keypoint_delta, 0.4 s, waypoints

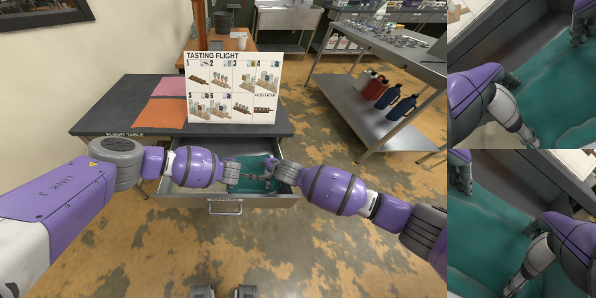R 190 599 346, 0 100 -1, 1 1 100, 96, tips 15 -12 123, 21 106 124, 4 106 125, -13 107 121. L 33 598 348, 0 100 -1, 0 -1 -100, 96, tips 15 12 123, 21 -106 124, 4 -106 125, -13 -107 121. Base. Head 0 50. Camera 1330, 0 76 64, 100 0 0

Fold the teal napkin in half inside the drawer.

R500502498500499498500501498t500500500i500500500m500497501r500500500 L500502497500500500500500500t500500500i500500500m500502500r500500500 B500500500
